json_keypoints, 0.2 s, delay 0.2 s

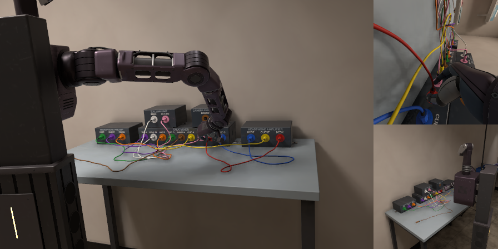R 441 -483 43, 75 -20 -63, 26 96 0, 14, tips 13 21 104, 12 59 105, 5 36 62, -8 34 55, -18 33 50. Base. Camera -843 -541 363, 98 11 -19, 10 -99 -8
{"arm": {"points": [351.2, -459.0, 118.7, 436.9, -499.8, 43.3, 445.9, -466.8, 43.4], "thumb": [12.7, 21.0, 104.5], "index": [12.4, 59.5, 105.4], "middle": [5.1, 36.2, 62.2], "ring": [-8.1, 34.0, 55.4], "little": [-18.3, 33.3, 49.7]}, "base": [0.0, 0.0, 0.000]}

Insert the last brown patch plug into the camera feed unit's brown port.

{"arm": {"points": [343.5, -456.7, 127.8, 430.2, -494.2, 52.5, 437.4, -467.7, 52.6], "thumb": [12.7, 26.9, 103.5], "index": [13.6, 52.6, 104.4], "middle": [5.1, 36.2, 61.3], "ring": [-8.1, 34.0, 54.5], "little": [-18.1, 33.3, 49.7]}}
